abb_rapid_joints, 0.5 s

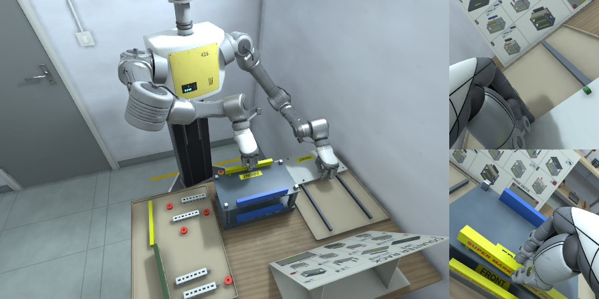R joints 98 32 -105 130 52 -86 139, 517 19 187, -1 1 -100, 98 -22 -1, 8, tips 16 38 136, 23 63 137, 7 62 137, -11 43 71. L joints 12 35 -16 104 27 -55 13, 652 334 31, 20 -5 -98, -95 24 -21, 0, tips 22 -47 87, 19 -48 133, 7 -47 81, -11 -43 72. Torso joints 825. Base. Camera 1001 -354 871, -62 34 -71, 50 87 -2
T_ROB_R: MoveAbsJ [97.7,31.5,-104.6,129.9,52.2,-85.9,139.4], vmax, fine, tool0;
T_ROB_R: g_MoveTo 7.8;
T_ROB_R: Set_thumb [16.4,38.5,136.1];
T_ROB_R: Set_index [22.9,62.8,136.5];
T_ROB_R: Set_middle [6.7,62.1,136.9];
T_ROB_R: Set_ring [-10.6,43.3,71.4];
T_ROB_L: MoveAbsJ [11.7,34.5,-15.6,104.4,27.3,-55.4,12.8], vmax, fine, tool0;
T_ROB_L: g_MoveTo 0.0;
T_ROB_L: Set_thumb [22.4,-47.0,86.8];
T_ROB_L: Set_index [19.1,-48.5,133.3];
T_ROB_L: Set_middle [6.7,-46.8,80.6];
T_ROB_L: Set_ring [-11.1,-43.1,71.6];
Set_torso [825.4];
Set_base [0.0,0.0,0.0];

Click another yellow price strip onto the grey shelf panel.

T_ROB_R: MoveAbsJ [97.6,31.8,-104.7,129.9,52.1,-85.8,139.1], vmax, fine, tool0;
T_ROB_R: g_MoveTo 0.0;
T_ROB_R: Set_thumb [24.1,74.1,121.3];
T_ROB_R: Set_index [21.4,43.0,128.2];
T_ROB_R: Set_middle [5.5,48.3,130.8];
T_ROB_R: Set_ring [-10.7,43.4,70.9];
T_ROB_L: Set_thumb [22.2,-47.6,86.8];
T_ROB_L: Set_index [18.3,-50.3,133.9];
T_ROB_L: Set_middle [6.7,-46.8,80.5];
T_ROB_L: Set_ring [-11.1,-43.1,71.5];
Set_base [0.1,0.0,0.0];
